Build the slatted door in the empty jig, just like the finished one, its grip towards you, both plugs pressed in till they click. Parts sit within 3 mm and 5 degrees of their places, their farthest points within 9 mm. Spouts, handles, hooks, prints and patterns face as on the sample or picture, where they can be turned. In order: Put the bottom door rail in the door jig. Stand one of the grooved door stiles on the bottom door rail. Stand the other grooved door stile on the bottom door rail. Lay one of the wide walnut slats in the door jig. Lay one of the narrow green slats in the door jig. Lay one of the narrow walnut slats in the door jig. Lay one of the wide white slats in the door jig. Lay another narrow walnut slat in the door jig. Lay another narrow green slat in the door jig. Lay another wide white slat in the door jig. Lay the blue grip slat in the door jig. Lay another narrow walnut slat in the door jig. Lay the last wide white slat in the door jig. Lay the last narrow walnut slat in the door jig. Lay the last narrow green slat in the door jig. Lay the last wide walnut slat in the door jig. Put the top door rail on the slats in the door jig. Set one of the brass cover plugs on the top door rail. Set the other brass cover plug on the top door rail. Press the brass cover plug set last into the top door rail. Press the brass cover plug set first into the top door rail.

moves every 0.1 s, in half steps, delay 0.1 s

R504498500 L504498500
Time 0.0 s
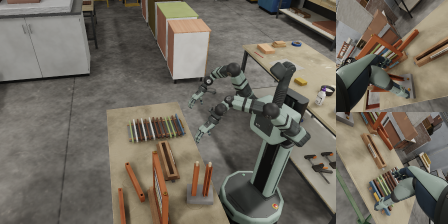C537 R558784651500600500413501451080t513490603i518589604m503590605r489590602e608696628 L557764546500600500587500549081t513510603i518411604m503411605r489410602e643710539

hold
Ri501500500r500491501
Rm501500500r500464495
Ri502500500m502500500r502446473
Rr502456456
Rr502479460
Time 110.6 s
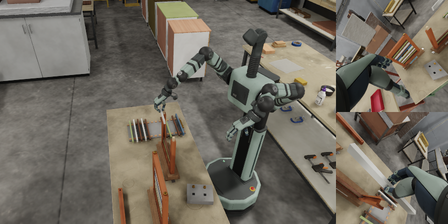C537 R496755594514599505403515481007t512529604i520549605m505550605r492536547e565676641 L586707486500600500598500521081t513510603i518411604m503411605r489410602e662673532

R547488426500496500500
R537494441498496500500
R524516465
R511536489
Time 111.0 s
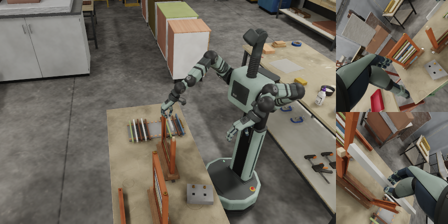C537 R506753576513599506404514478007t512529604i520549605m505550605r492536547e570678632 L586707486500600500598500521081t513510603i518411604m503411605r489410602e662673532

R502540502
R499534504
R500530504
R502526504500500500500
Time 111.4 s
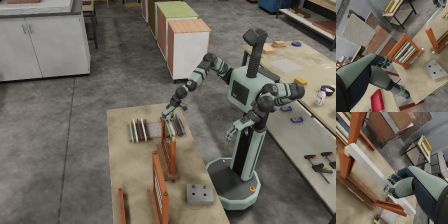C537 R507760575513599505404514477007t512529604i520549605m505550605r492536547e569681630 L586707486500600500598500521081t513510603i518411604m503411605r489410602e662673532

R502516504
hold
hold
hold
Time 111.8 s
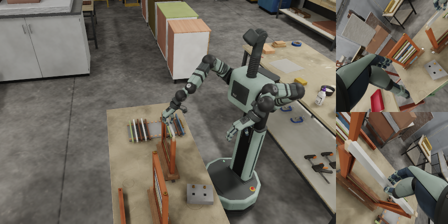C537 R507764575514599505404514477007t512530604i520549605m505550605r492536547e568682629 L586707486500600500598500521081t513510603i518411604m503411605r489410602e662673532

hold
hold
hold
hold
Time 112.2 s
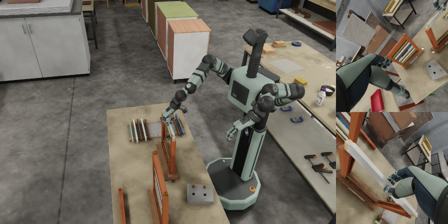C537 R507764575514599505404514477007t512529604i520549605m505550605r492536547e568682629 L586707486500600500598500521081t513510603i518411604m503411605r489410602e662673532

hold
R501498506
hold
R501498506
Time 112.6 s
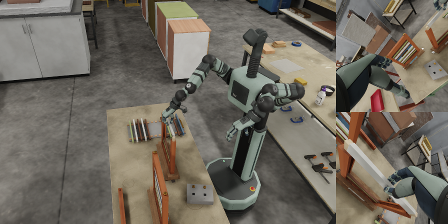C537 R507764575514599505404514477007t512529604i520549605m505550605r492536547e568682629 L586707486500600500598500521081t513510603i518411604m503411605r489410602e662673532

hold
hold
R500506502504502500500
R500510502506502499500
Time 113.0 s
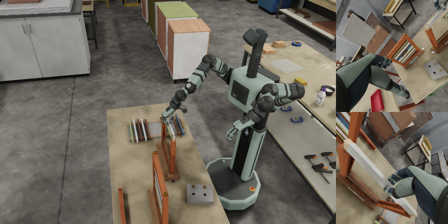C537 R507764575514599506404515478007t512529604i520549605m505550605r492536547e568682630 L586707486500600500598500521081t513510603i518411604m503411605r489410602e662673532

R498510502504502500500
R496508502
R494506503
R494504503498500502500
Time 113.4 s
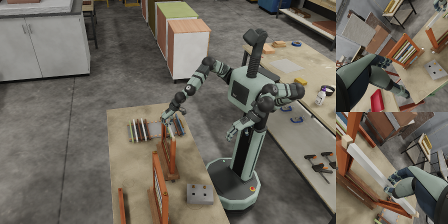C537 R506767575514599508403516479007t512529604i520549605m505550605r492536547e568685627 L586707486500600500598500521081t513510603i518411604m503411605r489410602e662673532

R500504504498500512500
R509506505497500521500
R510502503496500515500
R504500503t502512496m499492496r500501500
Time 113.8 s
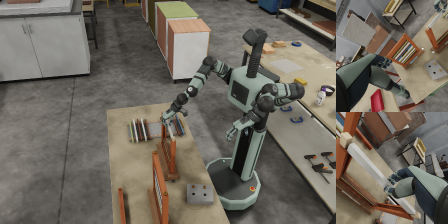C537 R506768575506600506403507479007t512529604i520549605m505550605r492536547e569684627 L586707486500600500598500521081t513510603i518411604m503411605r489410602e662673532

hold
hold
hold
hold
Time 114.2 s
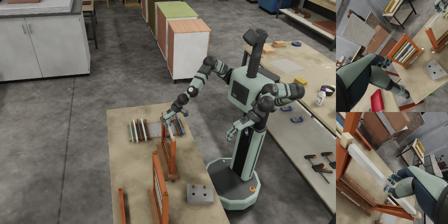C537 R506769575504600505402505479007t512529604i520549605m505549605r492536547e570684627 L586707486500600500598500521081t513510603i518411604m503411605r489410602e662673532

hold
R502518504499500504500
R502540504499500506500e481522494
R503560506497500506500e471534494
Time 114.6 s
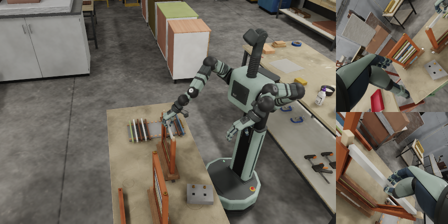C537 R506771575502600505402503479007t512529604i520549605m505549605r492536547e570684626 L586707486500600500598500521081t513510603i518411604m503411605r489410602e662673532

R501570506497500506500e474542489
R501576506499500504500
R502572502498500502500
R502572502e474558487
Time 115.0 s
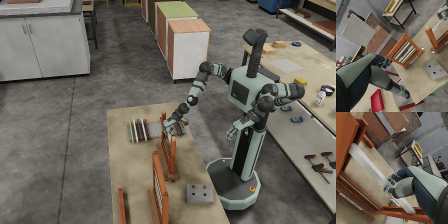C537 R506785575499600504402499478007t512529604i520549605m505549605r492536547e564692624 L586707486500600500598500521081t513510603i518411604m503411605r489410602e662673532

R500574504e473562491
R499574506e480562488
R501574506e486564486
R502570502
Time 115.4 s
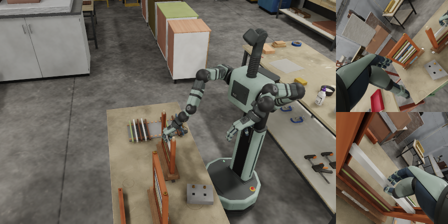C537 R507804575498600503402499478007t512529604i520549605m505549605r492536547e560704622 L586707486500600500598500521081t513510603i518411604m503411605r489410602e662673532

R500564502
R500552504e492552497
R502536504500502502500e490542503
R500516504i499495498m500493497
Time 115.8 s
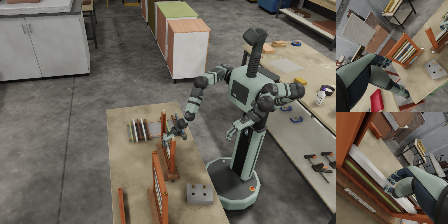C537 R507817575498600503402499478007t512529604i520549605m505549605r492536547e558716620 L586707486500600500598500521081t513510603i518411604m503411605r489410602e662673532

R500504504
hold
hold
hold
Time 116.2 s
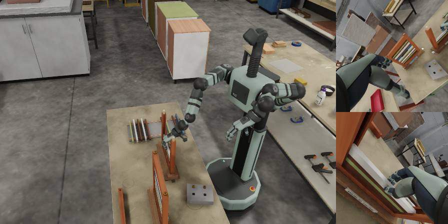C537 R507818575498600503402498479007t513529604i520549605m505549605r492536547e557719620 L586707486500600500598500521081t513510603i518411604m503411605r489410602e663673532

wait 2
R500498504t501509497i499496499m500495498
R500496504t500503499i500499500m500498499
Rt500499500i500501500m500501500
R500492504
R503474506t500499500i500501500m500501500
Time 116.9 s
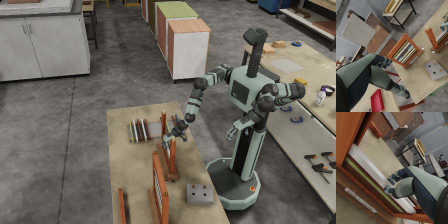C537 R507818575498600503402499479009t512528604i521550605m505550605r492536547e557719620 L586707486500600500598500521081t513510603i518411604m503411605r489410602e662673532

R505460509i500501500m500501500
R514460529498498498500t500498500i500502500m500502500
R523468554498496498500m500502500r500499503
R530474577498494498500m500502500r500499504
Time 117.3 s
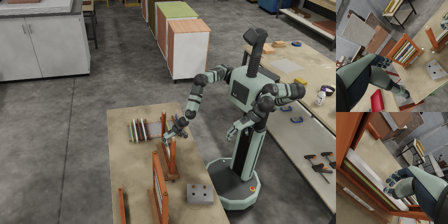C537 R507813577498600503402498478011t512527604i521551605m505551605r492536547e556711623 L586707486500600500598500521081t513510603i518411604m503411605r489410602e663673532

R535478590498494498500r500499504
R533488601498494500500i499501500r500499505
R525502602498494500500r500499504
R513516603500494498500r500499504
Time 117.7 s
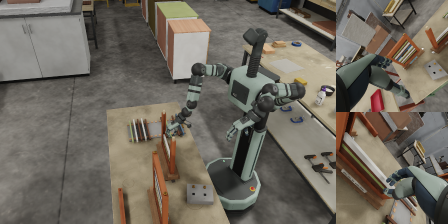C537 R514807597498600501403499474015t512526604i520553605m505554605r492535551e552697633 L586707486500600500598500521081t513510603i518411604m503411605r489410602e662673532

R503530602500496498500
R494542599500496500500
R490548600
R484548599
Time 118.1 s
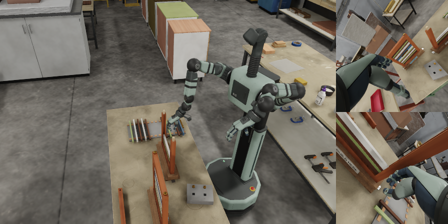C537 R515813619499600500404499470015t512526604i520553605m505554605r492534555e545698645 L586707486500600500598500521081t513510603i518411604m503411605r489410602e662673532

R480546597
R472544598500502500500
R468542597500504500500
R465540595500506500500
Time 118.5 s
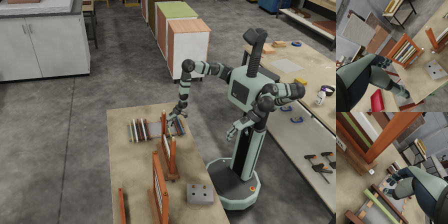C537 R510823640499600500404499471015t512526604i520553605m505554605r492534555e538705658 L586707486500600500598500521081t513510603i518411604m503411605r489410602e662673532

R465538589500508500500e485546554
R469542574500508502500
R477548559
R488546534500502500500
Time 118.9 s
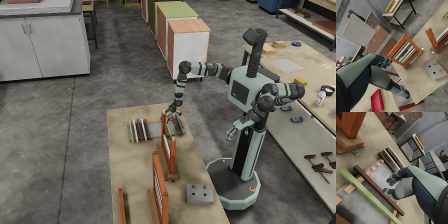C537 R502833658499600500403499476015t512526604i520553605m505554605r492534555e534715669 L586707487500600500598500521081t513510603i518411604m503411605r489410602e662673532

R498538514
R500520504500502500500
hold
hold
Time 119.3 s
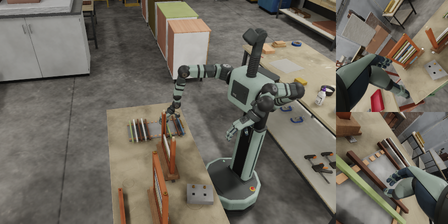C537 R500841663500600500403500477015t512526604i520553605m505554605r492534555e533724671 L586707486500600500598500521081t513510603i518411604m503411605r489410602e662673532

hold
hold
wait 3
R502498500
R502498498
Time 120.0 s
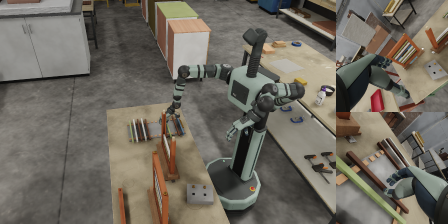C537 R500841663499600500403499478015t512526604i520553605m505554605r492534555e533724671 L586707486500600500598500521081t513510603i518411604m503411605r489410602e662673532

hold
hold
hold
R500506500
R500514500502498500500
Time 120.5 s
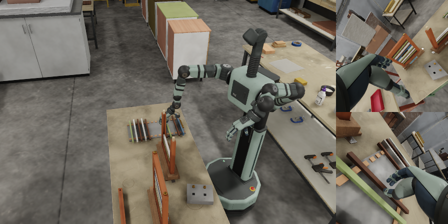C537 R500841662499600500403499478015t512526604i520553605m505554605r492534555e533723670 L586707486500600500598500521081t513510603i518411604m503411605r489410602e662673532

R502518502
R502518502
R502516502
R500514502
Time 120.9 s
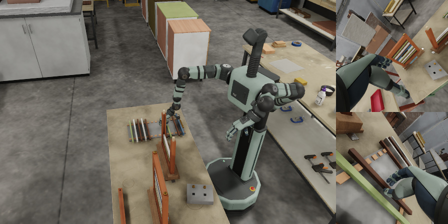C537 R500845662500600501403500477015t512526604i520553605m505554605r492534555e533727670 L586707486500600500598500521081t513510603i518411604m503411605r489410602e662673532

hold
R502502502
hold
Rt500503500i500497500m500496500
Rt500505500i500496500m500495500
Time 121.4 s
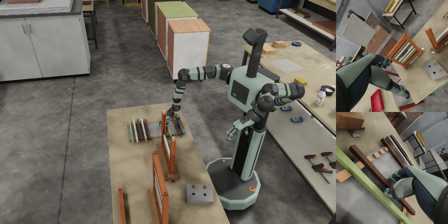C537 R500847662500600501403500477015t512526604i520553605m505554605r492534555e534729669 L586707486500600500598500521081t513510603i518411604m503411605r489410602e662673532

Ri500496500m500495500
Ri500495500m500494500
Rt500502499i500499500m500498499
Rt501507498i500498499m500497498r500500499
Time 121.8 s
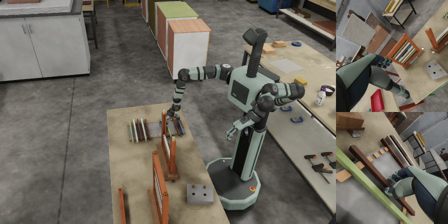C537 R500847662500600501403500477009t512528605i520550606m506550606r492534555e534729670 L586707486500600500598500521081t513510603i518411604m503411605r489410602e662673532

Rt501512496i499497498m499495497r500500497
Rt502514495i499495498m499494497
hold
Ri499494498m500493497r500500498
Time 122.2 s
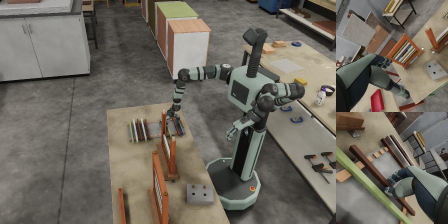C537 R500847662500600501403500477008t512529604i520550605m505549606r492534553e534729670 L586707486500600500598500521081t513510603i518411604m503411605r489410602e662673532

Rt501512496r500500498
Rr500500498
hold
R502486500r500500498
R502466500
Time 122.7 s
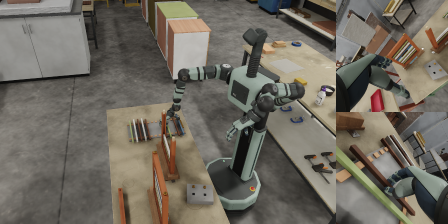C537 R500847663500600501403500477007t513530604i520550605m506549606r492534550e534729670 L586707486500600500598500521081t513510603i518411604m503411605r489410602e662673532

R504448498500502500500
R505434493500504498500r500501498
R511434478499508494500
R521450457501516488500
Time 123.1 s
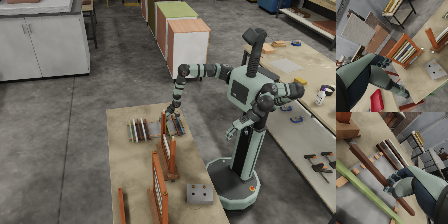C537 R500836662500600501402500478007t513530604i520550605m506549606r492534549e534719670 L586707486500600500598500521081t513510603i518411604m503411605r489410602e662673532

R529456438502520486500
R531454424504522485500r500501499
R532448417502518486500
R531442422501510490500
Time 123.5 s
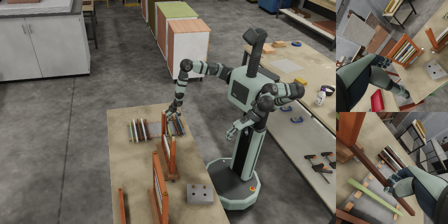C537 R506825649510599502401510492007t513530604i520550605m506549606r492535547e537706662 L586707486500600500598500521081t513510603i518411604m503411605r489410602e662673532

R527436424501504496500
R525430424
R525428424500498500500
R525430426500496498500
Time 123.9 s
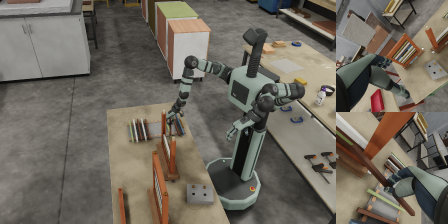C537 R511814634514599503401514497007t513530604i520550605m506549606r492536546e544695652 L586707486500600500598500521081t513510603i518411604m503411605r489410602e662673532

R521430425500496498500
R515428428498496500500
R511426426498494500500
R505424427500494500500
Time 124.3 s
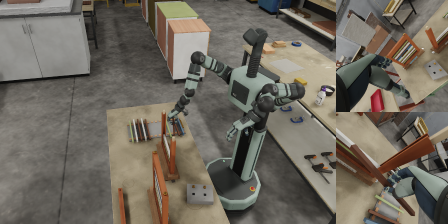C537 R516798617514599504401515495007t513530604i520550605m506549606r492536546e553684646 L586707486500600500598500521081t513510603i518411604m503411605r489410602e662673532

R497422430500492500500
R492424433500492498500
R486424433498492498500
R480424434498490500500
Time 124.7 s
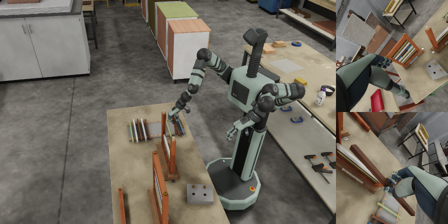C537 R516780599514599504402515489007t513530604i520550605m506549606r492536546e561678642 L586707486500600500598500521081t513510603i518411604m503411605r489410602e662673532

R476424438500490500500
R474424439500490500500
R475428443498490500500
R477438448498492500500
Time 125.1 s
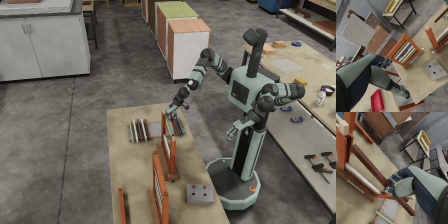C537 R511763584514599505403515482007t513530604i520550605m506549606r492536546e566676637 L586707486500600500598500521081t513510603i518411604m503411605r489410602e662673532

R483468464500494500500
R492510483
R498534498
R499536504
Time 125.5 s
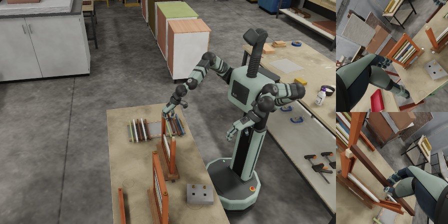C537 R508756575514599506404515477007t513530604i520550605m506549606r492536546e567680632 L586707486500600500598500521081t513510603i518411604m503411605r489410602e662673532

R501534506
R501530506
R502520504
R502508504
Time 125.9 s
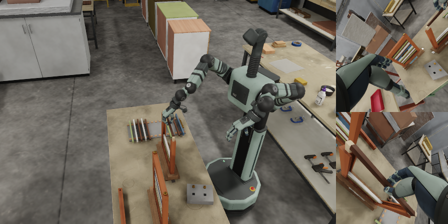C537 R507765575514599506404515477007t513530604i520550605m506549606r492536546e565683631 L586707486500600500598500521081t513510603i518411604m503411605r489410602e662673532

R500500502
hold
hold
hold
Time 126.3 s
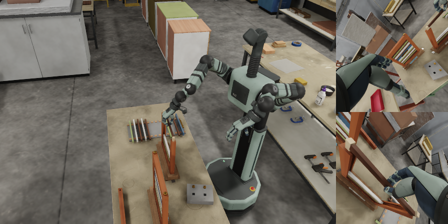C537 R507766574514599506404515477007t513530604i520550605m506549606r492536546e565684631 L586707486500600500598500521081t513510603i518411604m503411605r489410602e662673532

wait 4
R503498506
hold
R501498506t500511496m499492496
hold
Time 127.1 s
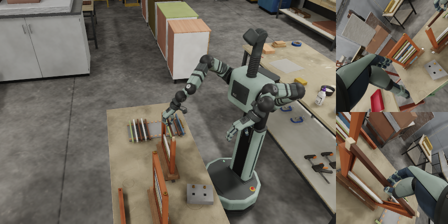C537 R508766575514599505404515477007t513530604i520550605m506549606r492536546e565683631 L586707486500600500598500521081t513510603i518411604m503411605r489410602e662673532

hold
R500506504500496502500
R500512504499494504500
R499512504
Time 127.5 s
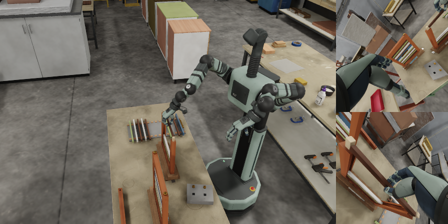C537 R507767575513599506404514476007t512529604i519549605m505549605r492536546e565684631 L586707486500600500598500521081t513510603i518411604m503411605r489410602e662673532

R496508502500500502500
R494504503
R494504503500500502500
R500506504498500512500
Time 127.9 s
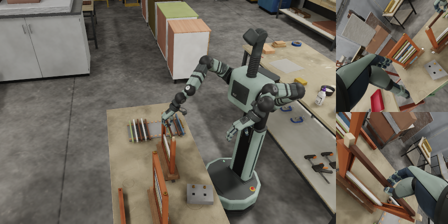C537 R506769575512599506404513475007t512529604i519549605m505549605r492536546e564685630 L586707486500600500598500521081t513510603i518411604m503411605r489410602e662673532

R507506505495500521500
R508502503496500515500
hold
hold
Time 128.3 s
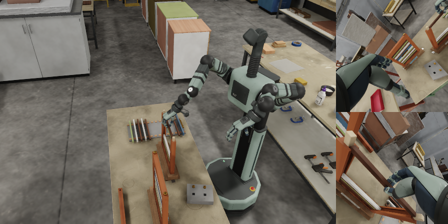C537 R506770575502600503403502474007t512529604i519549605m505549605r492536546e566683630 L586707486500600500598500521081t513510603i518411604m503411605r489410602e662673532

hold
hold
hold
hold
R503518506498500502500
